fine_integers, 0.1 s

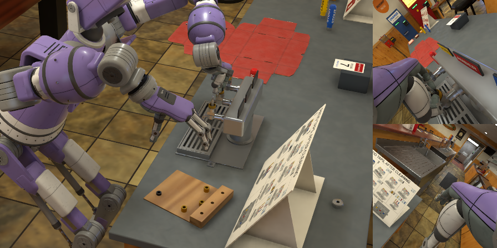R 523 -453 424, 12 7 -99, 98 12 12, 96, tips 15 -12 123, 21 106 124, 4 106 125, -13 107 122. L 467 186 172, -4 10 -99, -18 -98 -9, 4, tips 17 -33 107, 18 -59 108, 7 -44 65, -10 -42 58. Base. Camera 828 -1510 1212, -22 80 -56, 96 29 4
52259,-45290,42411,20420,23255,2023,9600,1495,-1207,12305,2111,10569,12423,395,10636,12531,-1255,10673,12161,46736,18613,17179,-30332,2786,798,421,1745,-3264,10666,1841,-5935,10835,657,-4436,6451,-1004,-4242,5780,0,0,0

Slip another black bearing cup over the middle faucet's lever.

52266,-45285,42411,20420,23256,2022,9600,1495,-1207,12305,2111,10569,12423,395,10636,12531,-1255,10673,12161,46733,18613,17577,-30334,2798,799,663,1743,-3125,10651,1850,-6011,10806,658,-4433,6456,-1001,-4231,5834,0,0,0
